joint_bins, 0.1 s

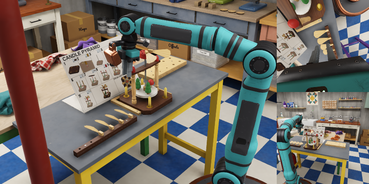R joints -18 -10 97 6 90 -63, 529 176 245, 3 11 -99, -99 15 -1, 24. Base. Camera -463 1129 904, 61 -63 -48, -73 -68 -3

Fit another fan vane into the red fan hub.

123 128 131 128 122 147 55 128 128 128
